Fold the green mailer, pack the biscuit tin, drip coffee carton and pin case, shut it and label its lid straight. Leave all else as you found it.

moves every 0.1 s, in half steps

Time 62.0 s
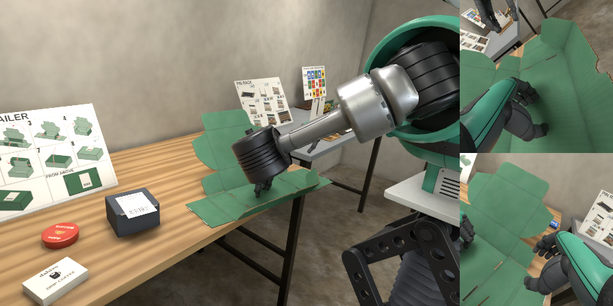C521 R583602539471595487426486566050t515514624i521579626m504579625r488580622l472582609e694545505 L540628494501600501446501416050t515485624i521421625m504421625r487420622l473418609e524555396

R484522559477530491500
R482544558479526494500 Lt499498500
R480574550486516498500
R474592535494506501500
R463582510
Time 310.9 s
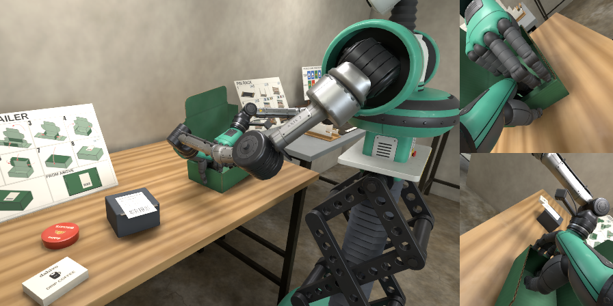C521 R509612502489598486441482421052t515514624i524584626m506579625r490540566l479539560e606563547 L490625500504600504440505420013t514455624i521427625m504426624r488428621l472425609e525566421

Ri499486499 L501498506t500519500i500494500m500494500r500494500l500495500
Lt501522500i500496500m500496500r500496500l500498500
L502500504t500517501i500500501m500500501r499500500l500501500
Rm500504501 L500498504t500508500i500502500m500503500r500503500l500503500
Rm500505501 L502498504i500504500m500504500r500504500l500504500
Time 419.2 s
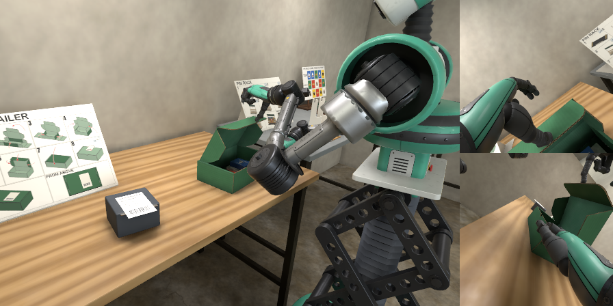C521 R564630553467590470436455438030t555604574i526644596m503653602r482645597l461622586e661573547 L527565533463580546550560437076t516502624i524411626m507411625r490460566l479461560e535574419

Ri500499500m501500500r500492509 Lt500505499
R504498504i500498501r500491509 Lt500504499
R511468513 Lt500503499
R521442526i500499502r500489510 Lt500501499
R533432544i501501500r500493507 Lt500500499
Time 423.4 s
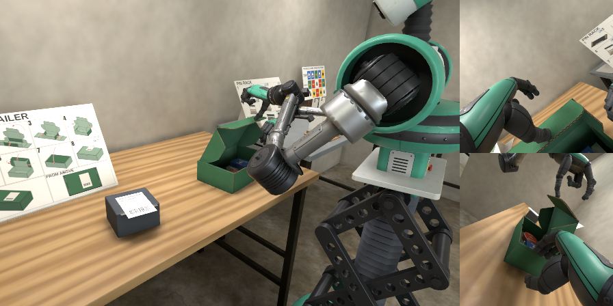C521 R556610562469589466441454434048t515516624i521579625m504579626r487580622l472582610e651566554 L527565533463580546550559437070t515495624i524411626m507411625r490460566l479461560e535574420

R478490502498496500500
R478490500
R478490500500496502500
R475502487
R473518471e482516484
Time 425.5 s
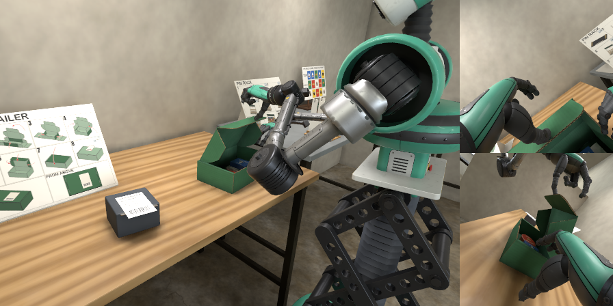C521 R552614562465584459446446435096t515492624i521602626m504611624r487602622l473598605e643569552 L527565533463580546550559437070t515495624i524411626m507411625r490460566l479461560e535574419

R500504500m500493502 Lt500502500
R496502496m500494501
R496502496
R496504496
R496504496m500499500
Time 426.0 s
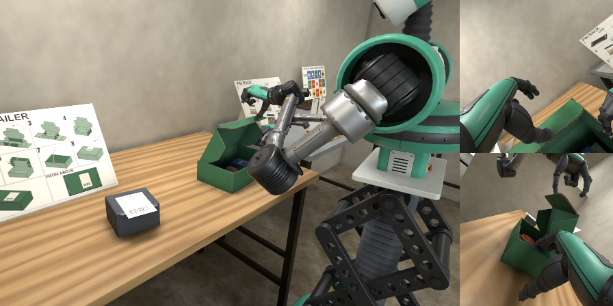C521 R552615562465584458446445436095t515492624i521601626m504603625r487602622l473598605e642569552 L527565533463580546550559437069t515495624i524411626m507411625r490460566l479461560e535574419

R496508496
R498512498
R498516498
R498516500
R498516500
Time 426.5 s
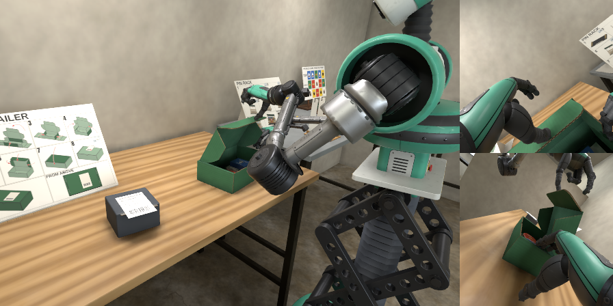C521 R551618561465584458446445436095t515492624i521601626m504603625r487602622l473598605e641570551 L527565533463581546550559437069t515495624i524411626m507411625r490460566l479461560e535574419

R500516500
R500512498
R500510498 Lt499503501
Rm500498500
hold
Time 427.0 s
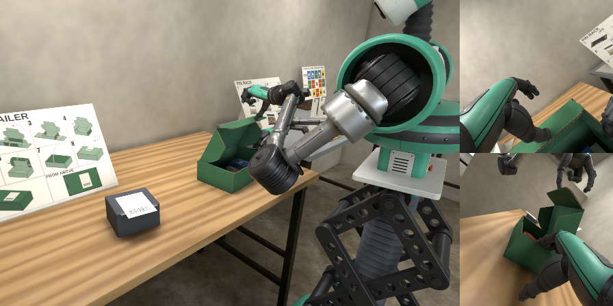C521 R551620561464583458447444436096t515492624i521604625m504604625r487602622l473598605e640570551 L527565533463580546550559437069t515494625i524411626m507411625r490460566l479461560e535574419

Ri501498501m500497501 Lt500504500
Lm500502500
L495512506492500495500t500500499i500504500m500505500
R500510498i500497501m499496501 L491524509483500488500t500498499e492488517
R500512498i500496501 L487530511478500483500m500505500
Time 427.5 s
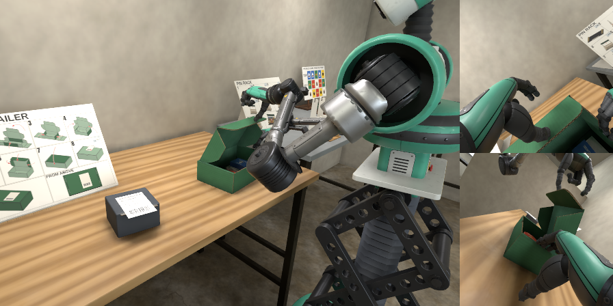C521 R552620561464583458447444437096t515492624i521604625m504604625r487602622l473599605e639570551 L527568534467585540553552433063t515492624i524414626m507415626r490460566l479461560e534573421

L485532510476500481500t500496500i500504500
R498512498m500495501 L489528511476500479500t500492500m500504499l500500499
Ri501495501 L491522509474500479500t501478498i499510499m500511498r500500497l501500498
Rm500494501 L491518509472500479500t502466493i499516498m499516496l501500497
L491518507470500479500t499504500i500499500m500497501r500500501l500500501
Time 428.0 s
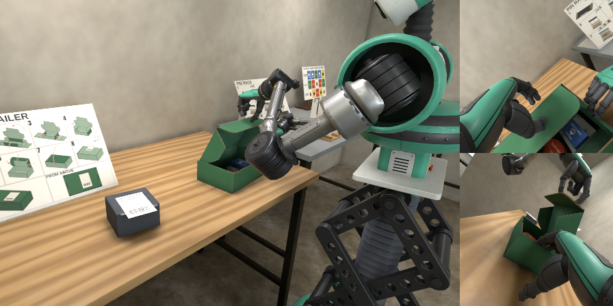C521 R551620561463583457447444437096t515492624i521604624m504604625r487602622l473599605e639570550 L526574535484597519560524424023t517467621i523427624m506429623r491460564l479461558e534569430

Ri500494502 L493518507470500477500t498518502l500500501
Rm500494501 L493520507472500477500t497530504r500500502
L497522506476500481500t498525501
R500512498m499493501 L498520502479500486500t499517500e492478521
Ri500493502 L500516498491500493500t499509499e484482502
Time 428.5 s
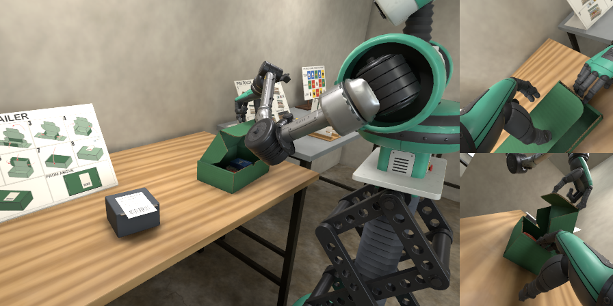C521 R551620561463582457447443437096t515492624i521604625m504604625r487602622l473599605e639570550 L526578535501600497562497422068t515500624i523418626m506418626r491460566l479461559e533564439

L502512496502500502500t499502500e484494482
Rm500492501 L505510494509500507500t499496500e493508475
Ri500493502 L507510493511500507500t499493501e499514474
Ri500493502 L504510496508500505500t499490501
Lt498488501
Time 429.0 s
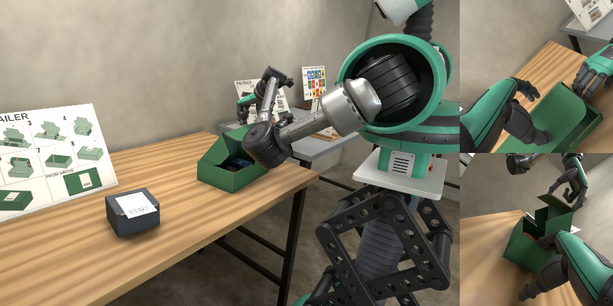C521 R551620561463582457447443437096t515492624i521603625m504603625r487602622l473599605e639570550 L527580534497600503562504422067t515499624i523418626m506418626r491460566l479461559e531564435

Ri500493502m500492501 L498504502502500502500t499487500
Lt500487500
Ri500492502 Lt500488499
Lt501489499
hold
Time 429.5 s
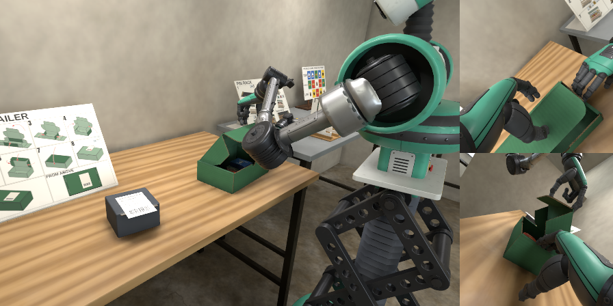C521 R551620561463582457447443437096t515492624i521602625m504603625r487602622l473599605e639570550 L528580533497600503562504422056t514489624i523418626m506418626r491460566l479461559e531564435

Rm500492501 L500514500t501492500
L504526498
L506536497504500502500t501494500
Ri501493502 L507538495508500505500
L505540494515500512500
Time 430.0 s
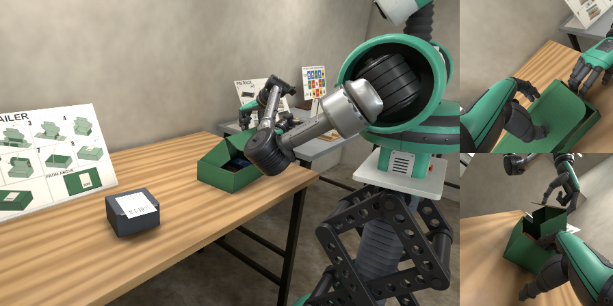C521 R551620561463582457447443437096t515492624i521602625m504603625r487602622l473599605e639570550 L529587532495600506562508422056t514488624i523418626m506418626r491460566l479461559e533567431

L502540496522500517500t501494500
L500540500522500517500
L498540502519500514500
L495540506513500509500
L491540507507500507500
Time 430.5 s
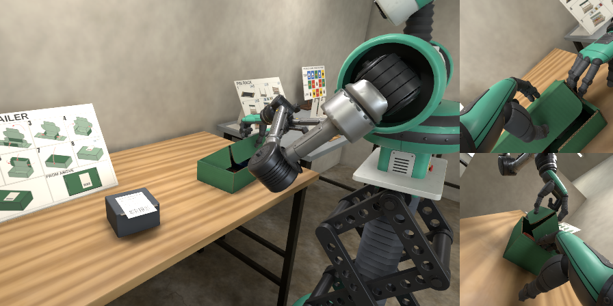C521 R551620561463582457447443437095t515492624i521602625m504602625r487602622l473599605e639570550 L529596532484597520560526425055t514488624i523418626m506417626r491460566l479461559e535573422

Ri500493502 L491528507t502495501
hold
L493506505
hold
Lt501493500
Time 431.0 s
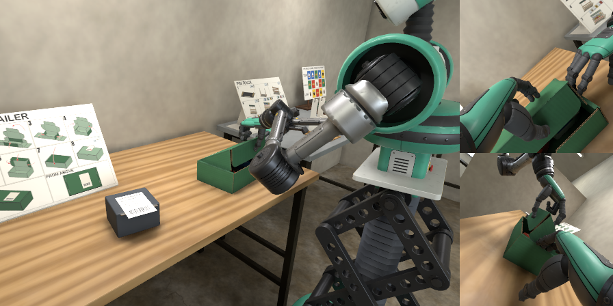C521 R551620561463582457447443437095t515492624i521602626m504602625r487602622l473599605e639570550 L529598532483596520560527425057t515490625i523418626m506417626r491460566l479461559e536574421

hold
Rm501493501 L498510504504500502500t501493499
L500520502506500503500
Ri501494501 L502526500502500500500
L502526498496500498500
L500520500t500494500
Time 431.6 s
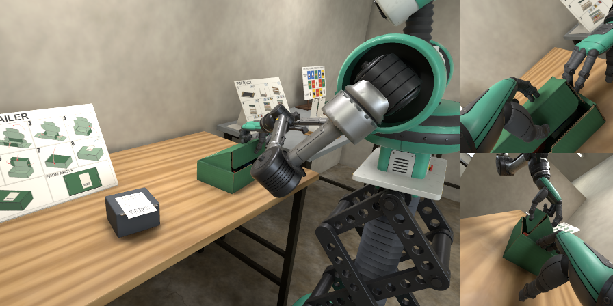C521 R551619561463582457447443437094t515492624i521601626m504602625r487602622l473599605e639570550 L530601532483596521560527425057t516488624i523417625m506417626r491460566l479461559e537575420

L498514502496500498500t499494500e496496502
Ri500496501 Lm500502500
Li501502500
Ri501497500 Lt499494500i500501500m500501500
Ri501497500m500494501 L500510498496500498500t499491499i500503500m500503499r499500499
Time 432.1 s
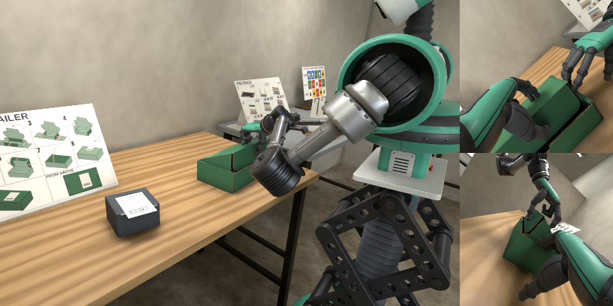C521 R551619561463582457447443437094t515492624i521600626m504601625r487602622l473599605e639570550 L530602531483596520560527425059t516490625i524417625m506416625r491460566l479461559e537575420

Ri501498500 L507514489494500495500i500504500m500504499r499500498l500499498
Ri501500499 L512512479r500500497
R502516500505500494500i501501499m500494500 L515506471t499493500l500500498
Ri500501499 L516504466500500500500i499506500m500506500r500499498l500500498
R500514498i500502499 L518508466i500504500m500504500r500499498
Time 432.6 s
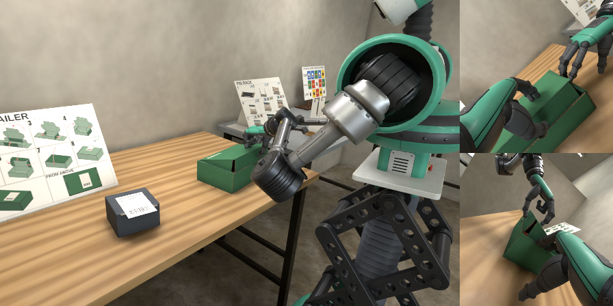C521 R551620561463583457447444437096t515492624i521603625m505603625r487602622l473600605e639570551 L534604525484597519560525424049t516482624i524418625m507418625r490460563l478461556e537576415

R502504498i500502499m499493501 L516512466t499506500i500501500m500500501r500500502l500500502
R504492502i500503498 L512516467i500499500r500500502l500500502
R511476511i501504498 L507522475
R518462522i500504498 L506528485r500500502l501500502
R525450525505504494500i500502500m500502500 L505528492
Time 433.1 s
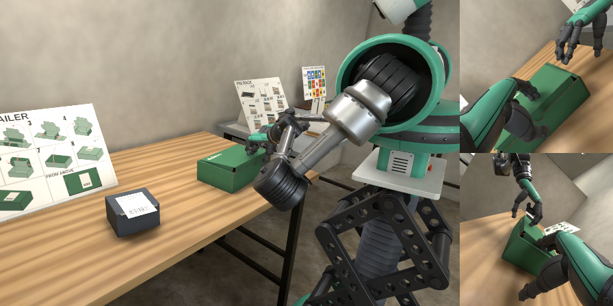C521 R554614564465584459446446436092t515492624i521602625m504596626r487602622l472600605e642569552 L536609519484597519560525424057t515488624i524418625m507415626r490460565l479461559e538578408

R532442520511508489500i500501500m500505500 L502526496
R537436512518512484500m500505499 L500524498m499503499
R538434506520516480500i500499500 L500522498m499504499
R526452501514512485500e553474512 L500516498
R510478499m500501500
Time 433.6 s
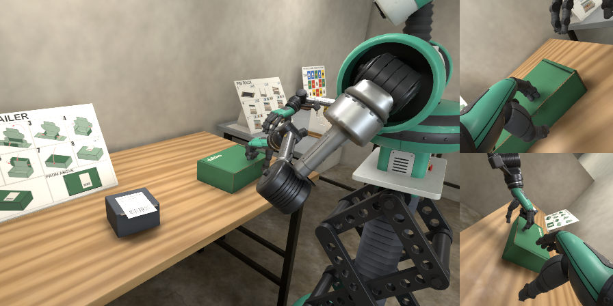C521 R562600567473593474433463436095t515492624i521602625m504602625r487602622l472600605e659561557 L536613519484597520560525424057t515488624i524418625m506416625r490460566l479461560e540579407

R500498500500500498500 Lm500504500
L498506500
hold
Lm500505501e514512500
L500504500e540528498
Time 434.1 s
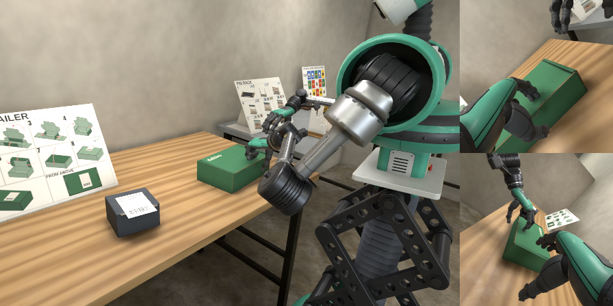C521 R562600567473593474433463436095t515492624i521602625m504602625r487602622l472600605e659561557 L536613519484597520560526424056t515488624i524418625m506417625r490460566l479461560e541579407

Le563540497
Le572540500
L498506500e578538502
Le582534505
L498498498t500497500i500503500m500505500e578528508
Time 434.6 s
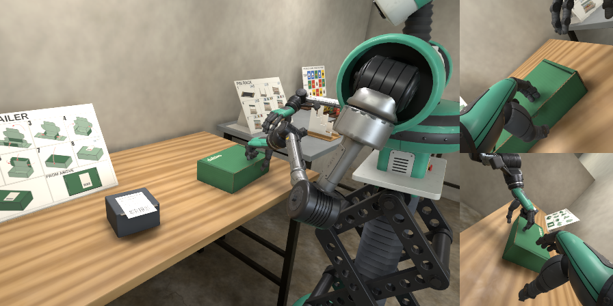C521 R562600567473593474433463436095t515492624i521602625m504602625r487602622l472600605e659561557 L536613519484597520560525424055t515488624i524418625m506418625r490460566l479461560e558589407

L499464488500498500500t500495500i500508500m500506500e548516507
L495426475502496502500i500505500e512504499
L479422449505492507500t500495500i500505500m500505500
R500498498 L464450422509490511500t500496500i500504500m500504500
L454474403511488513500t500496500
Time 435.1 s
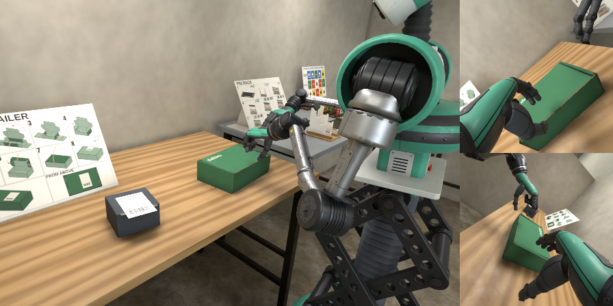C521 R562600568473593474433463436095t515492624i521602625m504602625r487602622l472600605e659561557 L532600510480595522562530428042t515482624i524425625m506426625r490460566l479461560e563590401

L449480398513486513500t500500501i500501500m500501500
L448484400513486513500t501491499i500504499m500505499r500500499l500500499
L448486402513486513500t500499500i500501500m500501500r499500500l500501500
L448486402513486513500t500498500l500501500e512450391
L448486402513488513500m500498500r500500501l500500501
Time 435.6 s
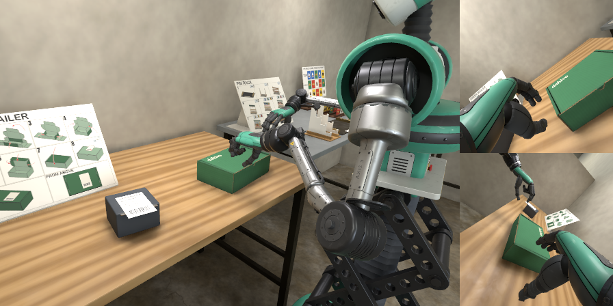C521 R562600567473593474433463436095t515492624i521602625m504602625r487602622l472600605e659561557 L517595482464588530566547441035t515478624i524428625m506429625r490460566l479462560e566582373

L446488402513490513500
L444492403511492513500m500499500l500499500
L440496407511496511500
L437500409509500511500
L431506410509504511500
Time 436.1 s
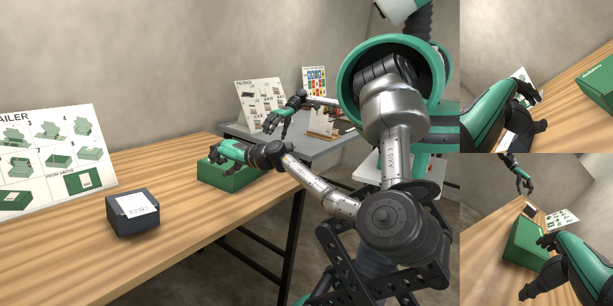C521 R562600567473593474433463436095t515492624i521602625m504602625r487602622l472600605e659561557 L501593458455581538562559448035t515478625i524428625m506428625r490460566l478461560e573564351

L427510412509506509500
L425514413507510509500
L425514415507512509500
L422516417507514509500
L422516419507514507500
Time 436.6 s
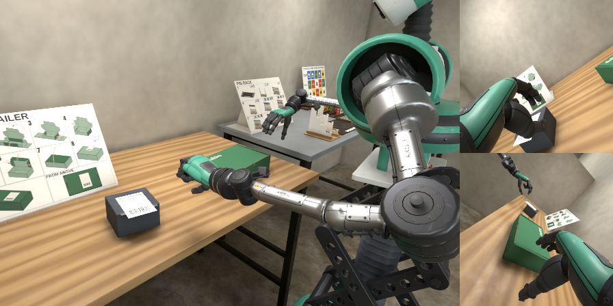C521 R562600567473593474433463436095t515492624i521602625m504602625r487602622l472600605e659561557 L482596436454574548552567446035t515478625i524428625m506428625r490460566l478461560e576556345

L422516419507516507500
L422516419507516507500e467508510
L420516417507514509500e458514516
L428516424507514507500e452512519
L453510451
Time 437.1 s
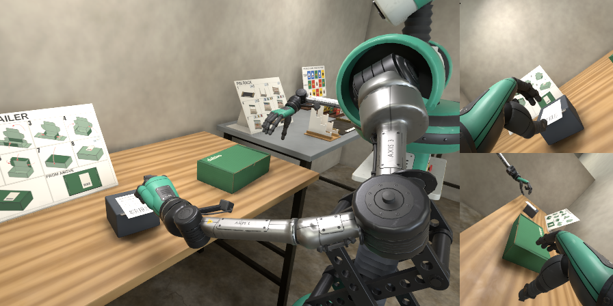C521 R562600567473593474433463436095t515492624i521602625m504602625r487602622l472600605e659561557 L463600417457568559540573445035t515478625i524428625m506428625r490460566l478461560e566557347

hold
L500502498
L502498500500500502500
hold
hold
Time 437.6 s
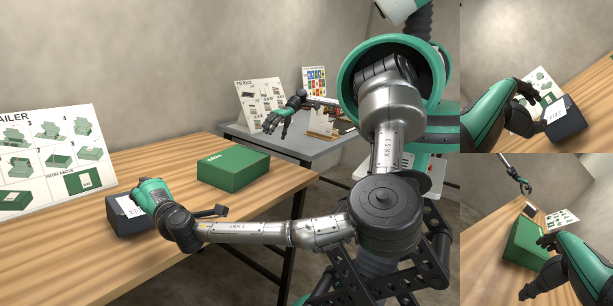C521 R562600567473593474433463436095t515492624i521602625m504602625r487602622l472600605e659561557 L462600416456568559539574445035t515478625i524428625m506428625r490460566l478461560e564558348

hold
hold
L502498500
L504498500
hold
hold
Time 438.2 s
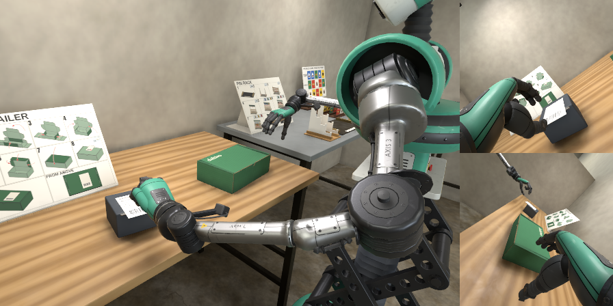C521 R562600567473593474433463436095t515492624i521602625m504602625r487602622l472600605e659561557 L462600416456568559539574445035t515478625i524428625m506428625r490460566l478461560e565558348

hold
L494540503
L485574506
L480570514
L480538522
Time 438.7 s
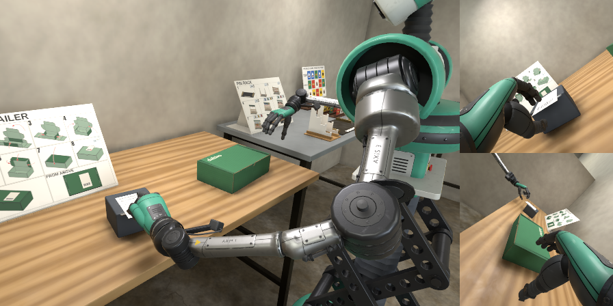C521 R561600567473593474433463436095t515492624i521602625m504602625r487602622l472600605e659561557 L459611418456567560539574445035t515478625i524428625m506428625r490460566l478461560e561564354

L481514526
L481504526
L481500524
L482500522
L488500515
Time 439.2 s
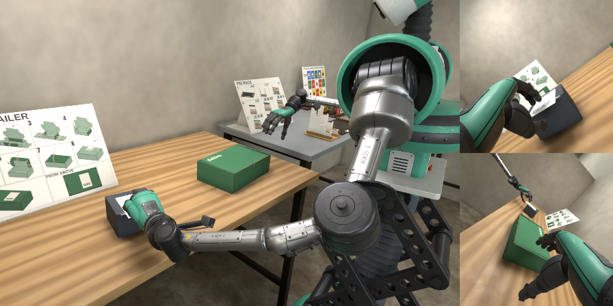C521 R562600567473593474433463436095t515492624i521602625m504602625r487602622l472600605e659561557 L455613424456568559539574445035t515478625i524428625m506428625r490460566l478461560e556566358

hold
hold
hold
hold
Lt500496500i500503500m500502500
Lt500494500i500505500m500505500
